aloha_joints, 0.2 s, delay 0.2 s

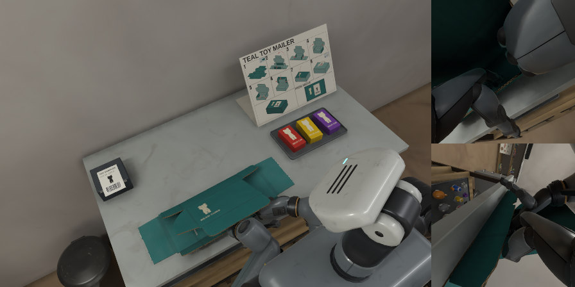R joints -25 41 -40 120 -42 -5 -16, 413 -92 62, 91 -1 -42, 3 100 4, 0, tips 18 36 123, 24 51 121, 6 49 124, -13 51 121. L joints 3 25 -65 119 -23 -84 66, 375 20 17, 1 6 -100, -100 2 -1, 96, tips 17 13 121, 29 -107 123, 6 -108 124, -18 -107 121. Torso joints 673. Base. Camera -2 252 1074, 54 -28 -79, -54 -84 -7
[0.046, 0.444, -1.128, 2.077, -0.393, -1.474, 1.158, 1.00, 0.017, 0.013, 0.121, 0.029, -0.107, 0.123, 0.006, -0.108, 0.124, -0.018, -0.107, 0.121, -0.428, 0.709, -0.691, 2.101, -0.730, -0.093, -0.281, 0.00, 0.018, 0.036, 0.123, 0.024, 0.051, 0.121, 0.006, 0.049, 0.124, -0.013, 0.051, 0.121, 0.673, 0.000, 0.000, 0.000]

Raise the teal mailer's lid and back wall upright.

[0.049, 0.434, -1.114, 2.060, -0.350, -1.487, 1.146, 0.93, 0.017, 0.012, 0.122, 0.029, -0.107, 0.123, 0.006, -0.101, 0.127, -0.018, -0.107, 0.121, -0.547, 0.510, -0.593, 1.979, -0.821, 0.080, -0.395, 0.00, 0.021, 0.060, 0.112, 0.024, 0.050, 0.120, 0.006, 0.037, 0.118, -0.013, 0.047, 0.120, 0.673, 0.000, 0.000, 0.000]
